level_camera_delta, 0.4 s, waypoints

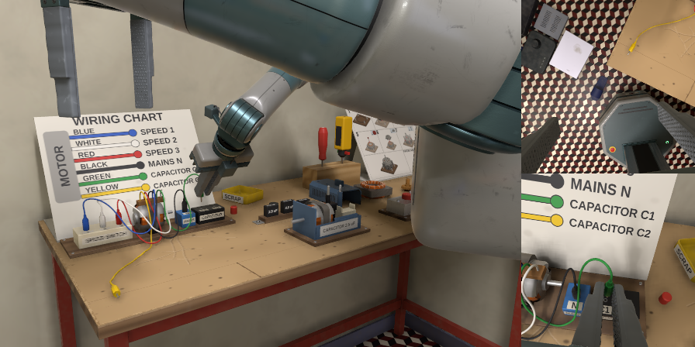R -139 283 1050, -39 71 59, 83 0 55, 12. L -192 41 582, 0 100 0, 38 0 92, 128. Base. Camera 1174, 0 22 97, 100 0 0

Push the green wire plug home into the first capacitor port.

R499509501500500500488 L500500500500500500500 B501500500
